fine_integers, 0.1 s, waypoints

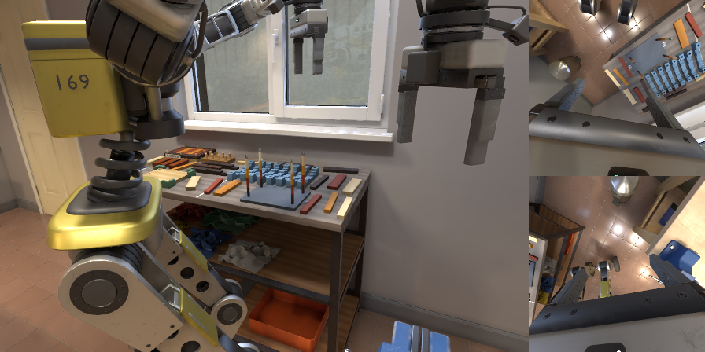R 399 -286 300, 0 0 -100, 0 -100 0, 110. L 386 125 397, 0 0 -100, 0 100 0, 110. Base. Camera 84 -617 402, 23 92 -33, 97 -25 -4
39916,-28627,30030,-31401,6,23,11000,38550,12531,39656,14,-31383,-2,11000,0,0,0

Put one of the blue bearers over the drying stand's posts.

39775,-28607,30111,-31415,0,-2,11000,38390,12552,39738,20,-31418,9,11000,1420,-14,-249
